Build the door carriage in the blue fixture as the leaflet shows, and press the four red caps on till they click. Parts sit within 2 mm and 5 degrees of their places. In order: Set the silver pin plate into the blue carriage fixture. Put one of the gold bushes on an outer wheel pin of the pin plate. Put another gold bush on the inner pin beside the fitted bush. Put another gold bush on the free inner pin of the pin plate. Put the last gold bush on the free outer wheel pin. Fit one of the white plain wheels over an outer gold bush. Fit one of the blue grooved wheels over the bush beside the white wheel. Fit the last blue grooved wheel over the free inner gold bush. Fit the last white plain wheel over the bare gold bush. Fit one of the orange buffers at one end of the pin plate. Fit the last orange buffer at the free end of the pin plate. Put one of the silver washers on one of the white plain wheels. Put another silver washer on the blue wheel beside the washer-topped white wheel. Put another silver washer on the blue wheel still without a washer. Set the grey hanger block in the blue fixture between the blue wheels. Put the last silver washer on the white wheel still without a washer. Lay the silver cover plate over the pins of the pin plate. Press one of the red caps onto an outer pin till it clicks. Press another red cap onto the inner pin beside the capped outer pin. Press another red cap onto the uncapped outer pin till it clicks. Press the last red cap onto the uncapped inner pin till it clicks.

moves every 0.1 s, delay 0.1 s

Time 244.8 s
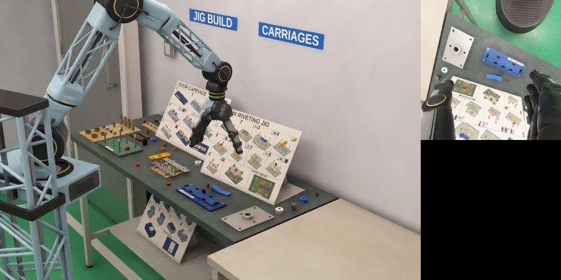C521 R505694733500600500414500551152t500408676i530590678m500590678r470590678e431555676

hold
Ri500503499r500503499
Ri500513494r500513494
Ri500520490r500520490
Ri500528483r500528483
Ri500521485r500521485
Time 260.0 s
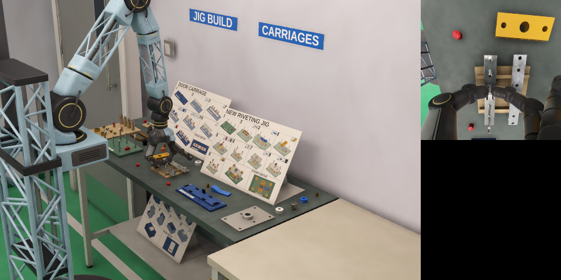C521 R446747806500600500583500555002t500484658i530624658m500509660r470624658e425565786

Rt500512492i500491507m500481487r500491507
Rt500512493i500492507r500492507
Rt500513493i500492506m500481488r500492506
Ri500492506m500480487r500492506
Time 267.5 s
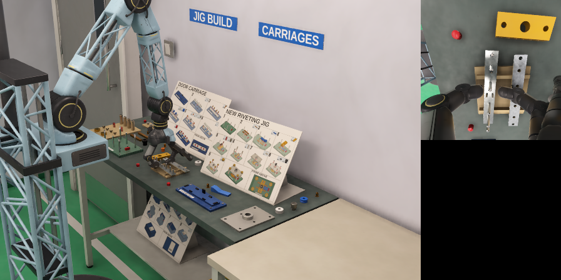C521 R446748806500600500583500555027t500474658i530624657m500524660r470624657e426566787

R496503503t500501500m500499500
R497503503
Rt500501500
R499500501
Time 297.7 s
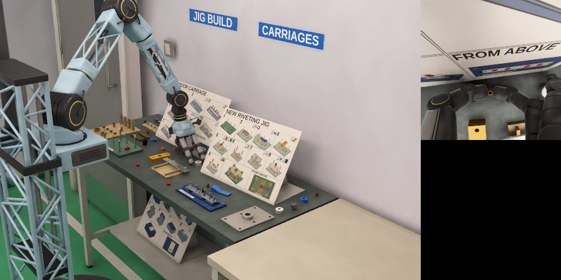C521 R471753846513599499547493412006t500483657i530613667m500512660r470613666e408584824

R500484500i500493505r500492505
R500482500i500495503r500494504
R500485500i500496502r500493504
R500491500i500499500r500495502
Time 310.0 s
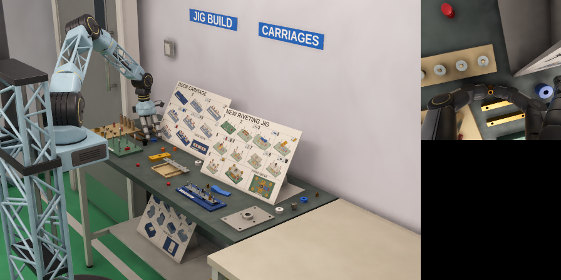C521 R420753918507600496535494407006t500483658i530624657m500513661r470625657e363609849

Rt500501498i500497503m500495496r500497503
Rt500504497i500493506m500492495r500492507
Rt500504497i500493506r500491508
Rt500505497i500492506m500492496r500491507
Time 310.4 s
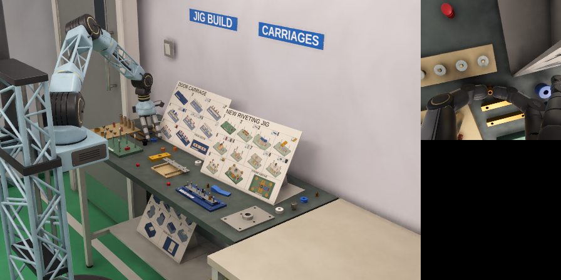C521 R420753918507600496535494407005t500483657i530619662m500511659r470619662e363609849

Ri500492506r500491507
R500499500i500492506r500492505
R500492500i500492505r500493504
R500485499i500492505r500495503
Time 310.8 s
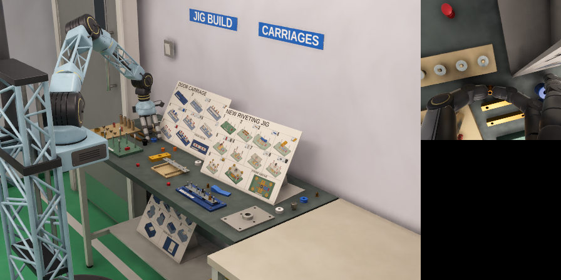C521 R420751918507600496535494407005t500483657i530608670m500511659r470607670e363608849

R501480497i500492505r500493504
R504478492500501500500i500492505m500493497r500492504
R510477481499504500500
R516477467499507501500r500495502
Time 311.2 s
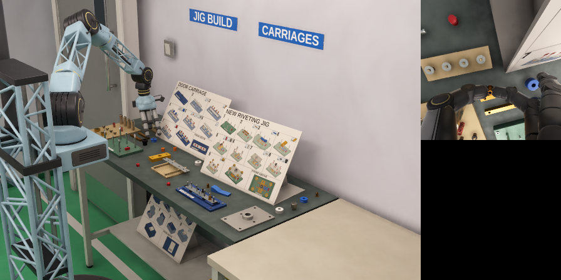C521 R421744914507600496533494406005t500483657i530600674m500511659r470600674e362601845

R522480452499509501500i500499500r500495502
R526485440500511500500
R527490435500513500500
R527493434499513500500i500497501
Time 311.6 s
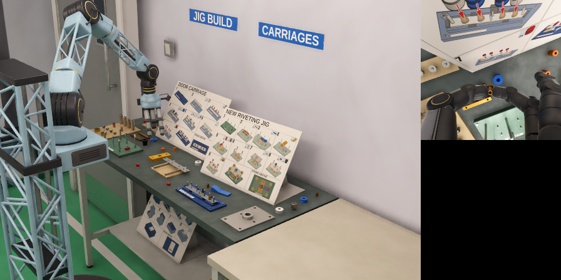C521 R431737891506600495518494402005t500483657i530599675m500511659r470595676e367587836

R528495434499513500500
R526497434499513500500
R526497433499514500500i500498501
R526498433499514500500
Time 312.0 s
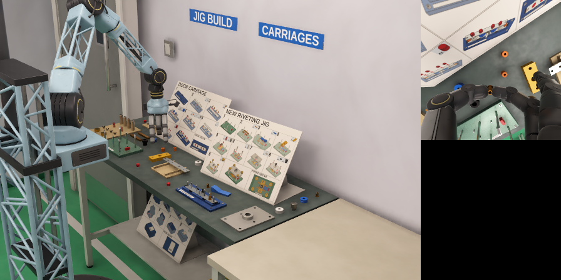C521 R443735859505600494496494400005t500483657i530596676m500511659r470595676e374578828

R527498434500513500500
R527499434500513500500
R526499433499513500500
R526499433499513500500
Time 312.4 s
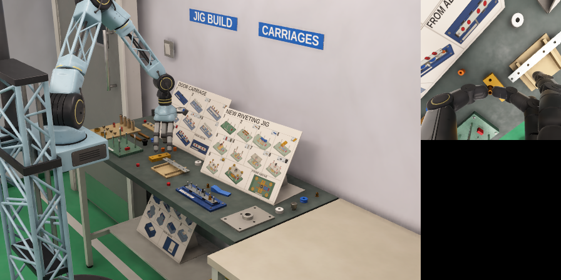C521 R453735835503600494479495402005t500483657i530595676m500511659r470595676e385571820

R527499434499513500500
R527499434500513500500
R527500434500514499500
R526499433499514500500
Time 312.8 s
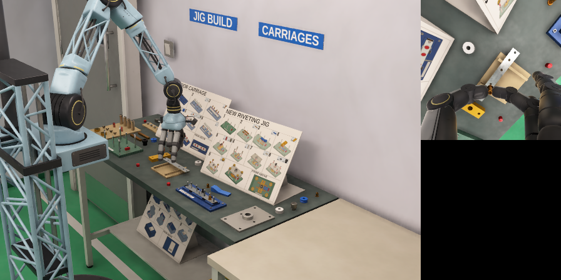C521 R464734807503600494460495408005t500483657i530595676m500511659r470595676e399567810

R526499433499513500500
R527500434500513500500
R527500433500513499500
R527500433499513500500
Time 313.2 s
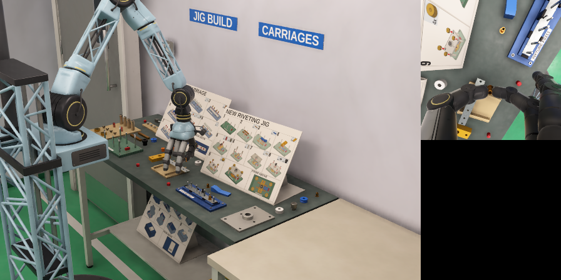C521 R476734775501600494441495419005t500483657i530595676m500511659r470595676e415567799

R526500434499513500500
R527501434500513500500
R526501435500513499500
R524502439500512499500
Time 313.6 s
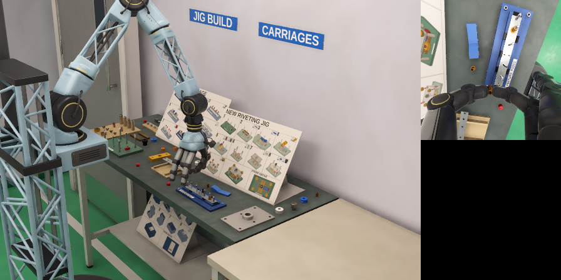C521 R486734751500600494429495430005t500483657i530595676m500511659r470595676e430569788

R520505450499510499500
R516507461499508500500
R510509478499505500500
R503511491
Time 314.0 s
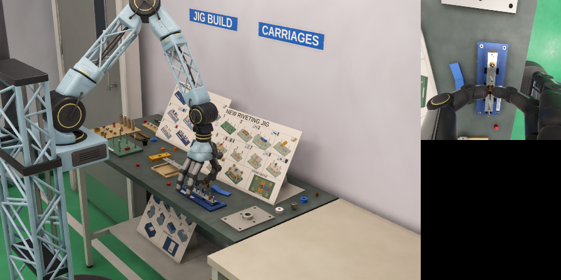C521 R493738733499600493421495439005t500483657i530595676m500511659r470595676e441574781

R500508499
hold
hold
hold
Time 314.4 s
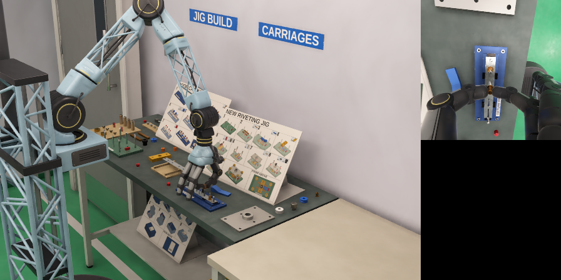C521 R492739733499600493421495439005t500483657i530595676m500511659r470595676e442575781

hold
R500501500
R500503501
R500505501
R499505500
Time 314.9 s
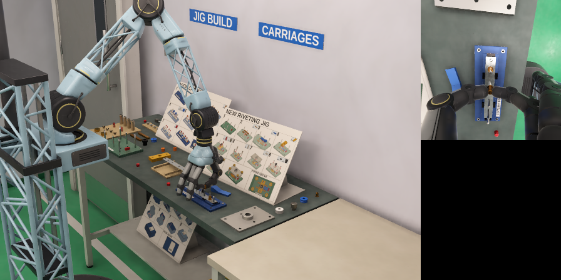C521 R492740734499600493421495439005t500483657i530595676m500511659r470595676e443576781

R499505500
R500505500
R500506500
R500506500
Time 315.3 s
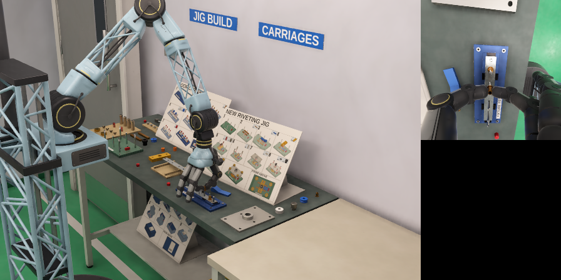C521 R492742734499600493421495439005t500483657i530595676m500511659r470595676e444577780

R500505500
R501505500
R500505500
R500505500
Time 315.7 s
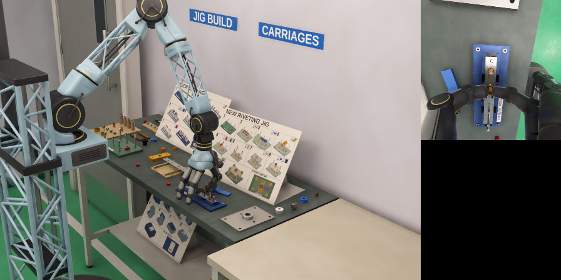C521 R492745734499600493421495439005t500483657i530595676m500511659r470595676e446578780

R500506500
R500505500
R500505500
R500504500
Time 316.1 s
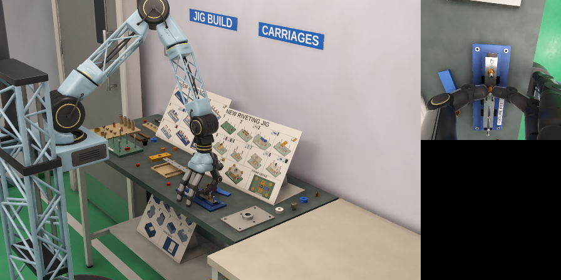C521 R492747734499600493421495439005t500483657i530595676m500511659r470595676e447579779

hold
hold
hold
Rt500503499m500496499
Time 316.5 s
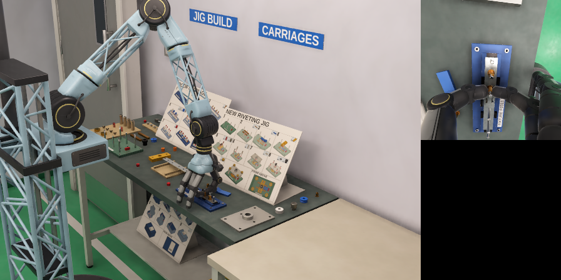C521 R492748734499600493421495439005t500483657i530595676m500511659r470595676e448580779

Rt500500499m500499500
Rt500499500m500501500
hold
Rt500499500m500501499
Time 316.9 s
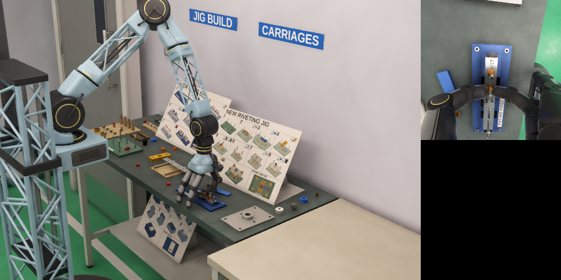C521 R492748734499600493421495439008t500482657i530595676m500513660r470595676e448580779

Rt500498500m500501499
R500499500t500494500i500502499m500505499r500502499
R500497500t500495500i500515492m500506500r500514492
R500490500t500498500i500519489m500505501r500517491
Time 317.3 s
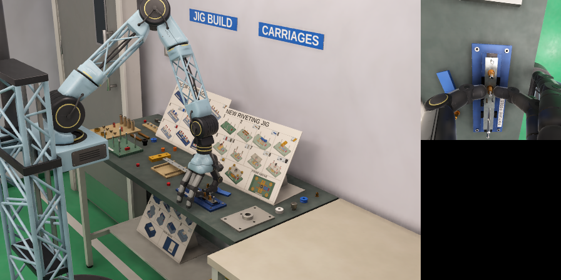C521 R492747734499600493421495439016t500478657i530599674m500517659r470599674e447579779

R501482500500499500500i500519488r500516490
R507478498500493500500i500516489r500514491
R515480496500485500500i500511491r500512491
R530486493500471500500i500507494r500509493
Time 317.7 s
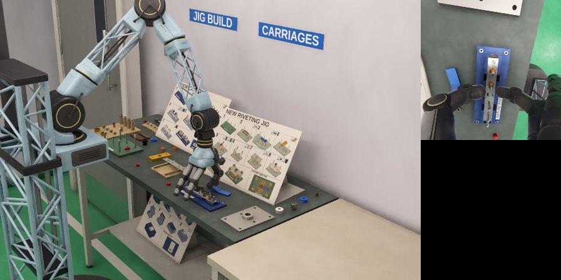C521 R495739733500600493428495431018t500478657i530621660m500519660r470620661e443575779

R542492490499458500500
R550497488499451500500r500505496
R552498487499448500500i500501499
R553499487499448499500r500502498
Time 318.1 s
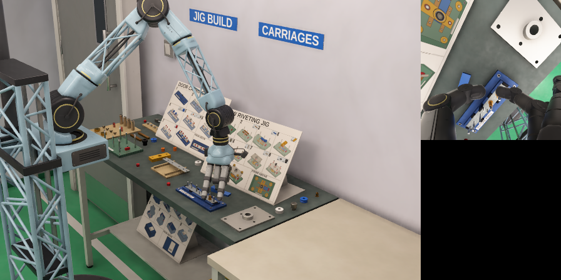C521 R515737728504600493487494401018t500478657i530624657m500519660r470624658e450576767

R553500487499448499500
R552501487500448498500
R551501487500448498500
R550502487500449498500
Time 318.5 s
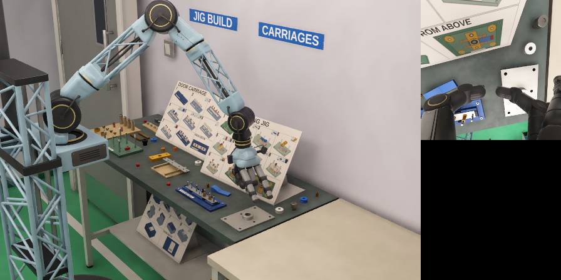C521 R537738723508600497559493420018t500478657i530624657m500519660r470624657e459581749

R550502489500450498500
R548503489500450499500
R547502490500450499500
R545503492500450498500
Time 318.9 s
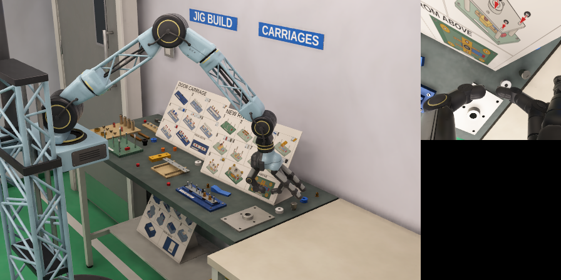C521 R560739718508600504599492490018t500478657i530624657m500519660r470624657e467591731

R544503494500451498500
R542503496500451498500
R541504499499451498500
R538504501499451497500
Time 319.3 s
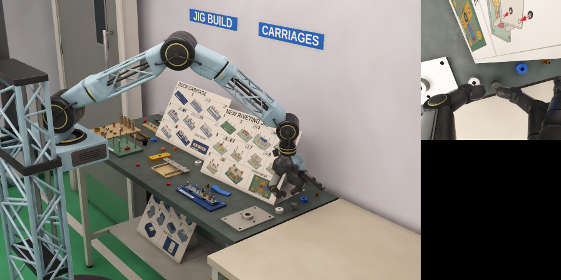C521 R577740717505600508580491559018t500478657i530624657m500519660r470625657e475607718

R535503504499452497500
R532502506499453496500
R530502511499454495500
R528501514499455494500
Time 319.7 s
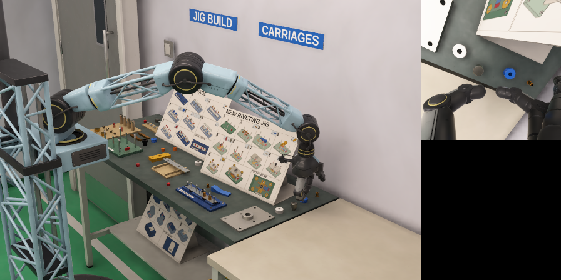C521 R589741719504599510532489594018t500478657i530624657m500519660r470625657e481624713

R526499520499455493500
R524498525500456492500
R521497532501458491500
R517497536502462491500
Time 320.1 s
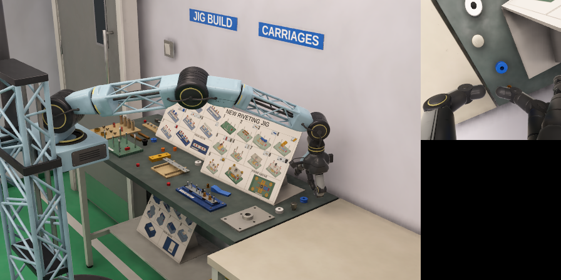C521 R600740729507599513468489594018t500478657i530624657m500519660r470625657e485636716

R512498536502471492500
R507501530502480493500
R504506518502489495500
R501510506
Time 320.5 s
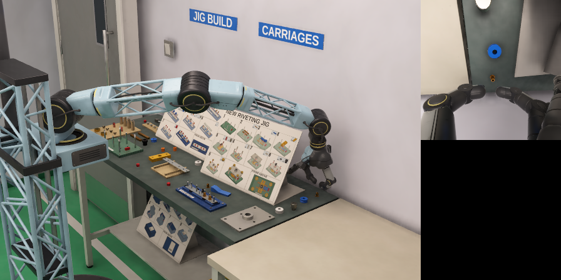C521 R603741742511598519438492578018t500478657i530624657m500519660r470625657e486639719

R500510500
hold
hold
hold
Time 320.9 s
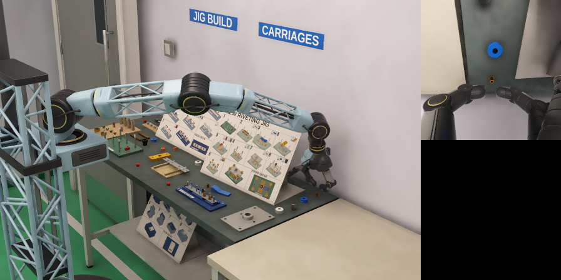C521 R603743742511597519438492578018t500478657i530624657m500519660r470624657e486641718

R500505503501500500500
R501511506501500501500
R501515505
R500517503
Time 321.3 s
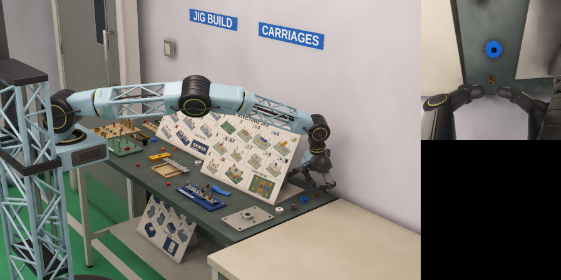C521 R604747744510597520438490578018t500478657i530624657m500519660r470624657e487645720

R500514501
R500514501
R500510501
R500506500
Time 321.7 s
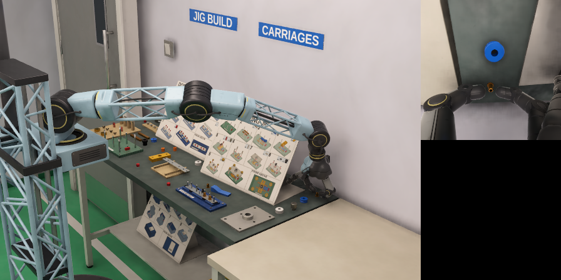C521 R604753744510597520438490578018t500478657i530624657m500519660r470624657e487649720

hold
R500501500
hold
Rt500500501
hold
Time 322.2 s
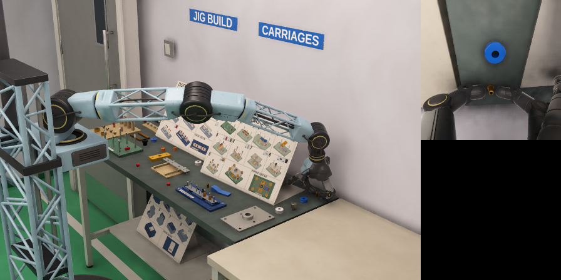C521 R604754744511597520438491578018t500479657i530624657m500519660r470624657e487649720

R500502500
R500503500
R500500500
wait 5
Rt500501500m500499500
Rt500504500m500495500
R499499500t500505500
Rm500495500
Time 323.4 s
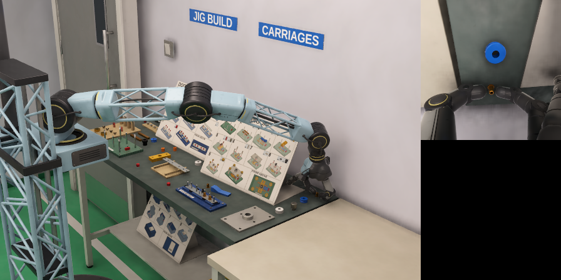C521 R604754744510597520438490578013t500480658i530624657m500517660r470624657e487649720

R500499500t500504500m500495500
Rt500503500m500495500
Rt500499499m500499499
Rt500501498i500497503m500496497r500497503
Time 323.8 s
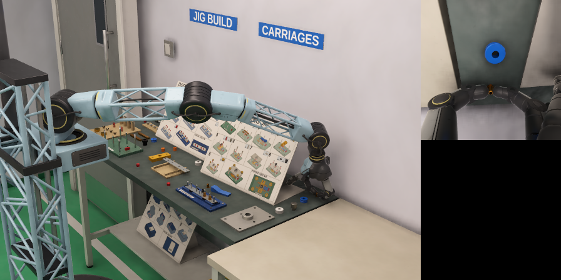C521 R604753744510597520438490578006t500484658i530624657m500513661r470625657e487649720

Rt500503497i500493506m500493495r500493506
Rt500504498i500493506m500493496r500493506
Rt500505498i500492506m500493497r500492506
Ri500492506r500492506
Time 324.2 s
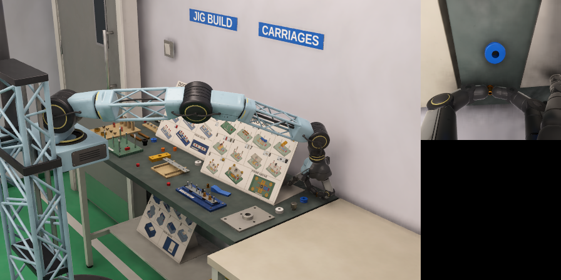C521 R604753744510597520438490578005t500483657i530618662m500512659r470618663e487649720

Ri500492506m500493497r500492506
Ri500492505r500492505
Ri500492505m500492496r500492505
Ri500492505r500493504
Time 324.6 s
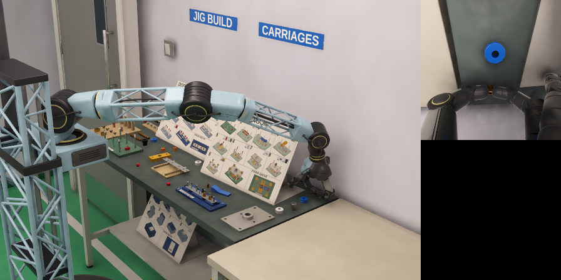C521 R604753744510597520438490578005t500484657i530611667m500512659r470608670e487649720

Ri500492505r500493504
hold
Ri500492505r500495502
R500501500
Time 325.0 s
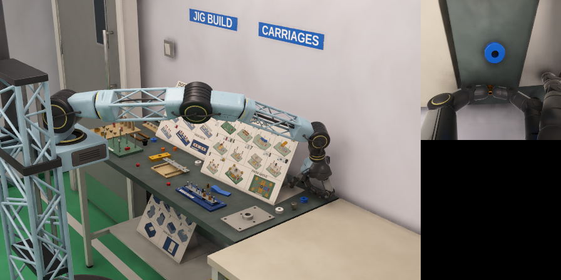C521 R604753744510597521438490578005t500484657i530609669m500512659r470601674e487649720

R500495500i500492505r500496501
R500488500i500492505r500496502
R501483495500498498500i500492504
R503480488500497498500
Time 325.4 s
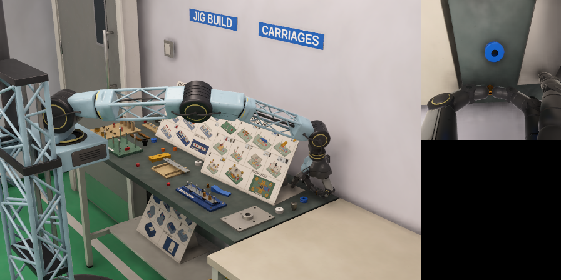C521 R604750744510597521438490578005t500484657i530602673m500512659r470596676e487646719

R505481471501493497500i500496502
R507482455502489495500i500495502
R505481440503485494500
R500482436503482495500
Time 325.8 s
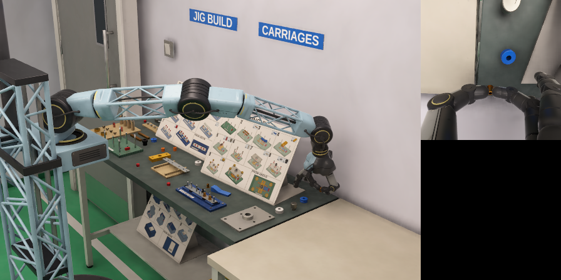C521 R606741726513596525426493567005t500484657i530595676m500512659r470594677e485645709

R489484444503479496500
R479487456503478498500
R469488472502479499500
R463492486501481501500
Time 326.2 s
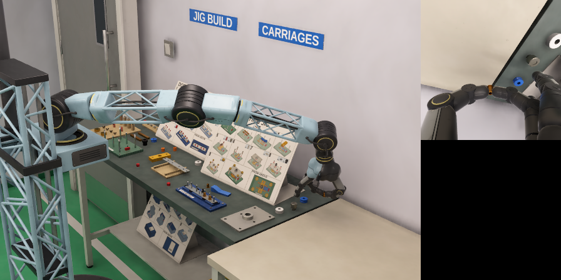C521 R600735708509594531410494544005t500484657i530594676m500512659r470594677e480642694

R459493497500484501500
R456495505499486501500
R453497509499487502500e476464474
R450498513499487502500e474474467
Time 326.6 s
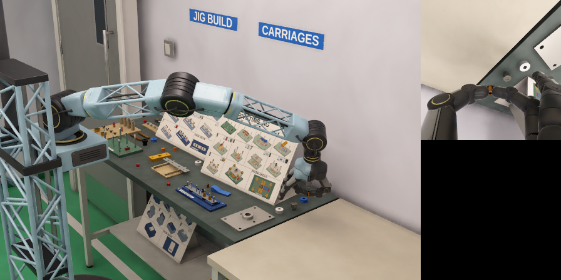C521 R582733707502595532403494522005t500484657i530594676m500512659r470594677e471626683

R446498516498487502500e471480462
R441498520498487501500e470481463
R437498524498487501500e470480468
R434498525498486501500e471483471
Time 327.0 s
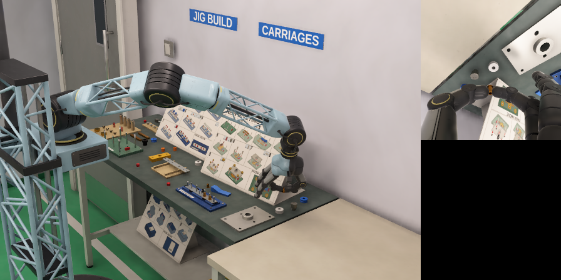C521 R559732715496596529400494504005t500484657i530594676m500512659r470594677e458616668

R434498526498486501500e474482478
R434499526498486501500e477478487
R434501527498486501500
R433502528498486501500
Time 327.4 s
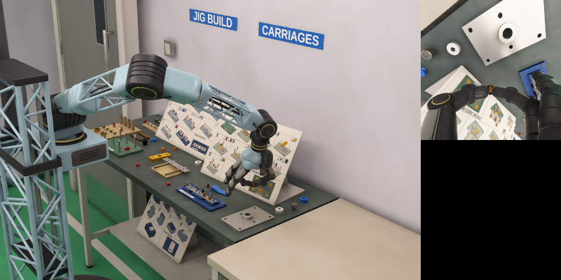C521 R531732725491597524402494483005t500484657i530594676m500512659r470594677e447606661

R433503528498487501500
R434504527498487500500
R437506526498487500500
R442507524499488500500e493485506
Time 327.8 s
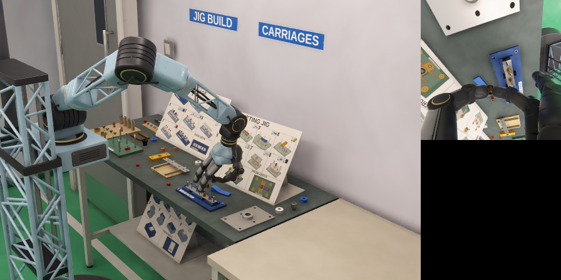C521 R500733738487597518407495462005t500484657i530594676m500512659r470594677e441594664

R452509520499490500500e497491506
R466511514499493500500
R483512508
R494511503500499501500
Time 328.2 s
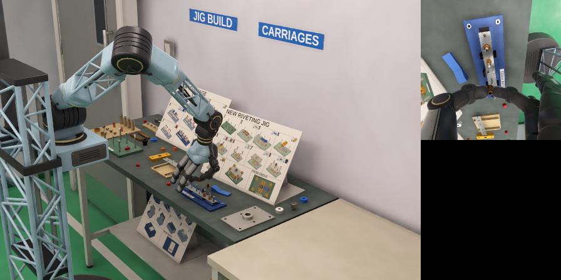C521 R485737744486598515412495453005t500484657i530594676m500512659r470594677e441591667

R499506500
hold
hold
R500500500
